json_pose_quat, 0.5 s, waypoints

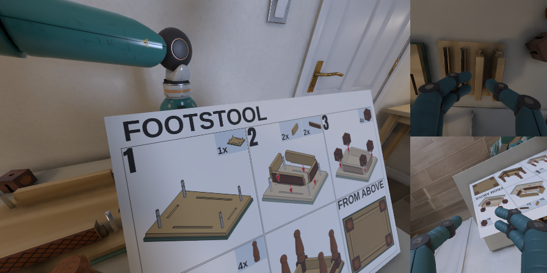R 354 -302 1112, 0 -1 -100, 0 100 -1, 51, tips 0 -35 145, 12 33 146, -12 33 146. L 517 62 856, 0 0 -100, 34 -94 0, 21, tips 0 20 145, 12 -19 147, -12 -19 147. Base. Head 0 28. Camera 199 0 1068, 88 0 -47, 0 -100 0
{"right": {"position": [0.354, -0.302, 1.112], "rotation": [0.001, 0.000, 1.000, -0.003], "gripper": 0.051, "thumb": [0.000, -0.035, 0.145], "index": [0.012, 0.033, 0.146], "middle": [-0.012, 0.033, 0.146]}, "left": {"position": [0.517, 0.062, 0.856], "rotation": [0.001, 0.985, 0.175, 0.001], "gripper": 0.021, "thumb": [0.000, 0.020, 0.145], "index": [0.012, -0.019, 0.147], "middle": [-0.012, -0.019, 0.147]}, "base": [0.000, 0.000, 0.000], "head": [0.001, 0.489]}

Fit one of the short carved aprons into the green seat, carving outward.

{"right": {"position": [0.354, -0.303, 1.112], "index": [0.012, 0.034, 0.146], "middle": [-0.012, 0.034, 0.146]}, "left": {"position": [0.520, 0.061, 0.816], "rotation": [0.001, 0.985, 0.170, 0.001], "index": [0.012, -0.018, 0.146], "middle": [-0.012, -0.018, 0.147]}}
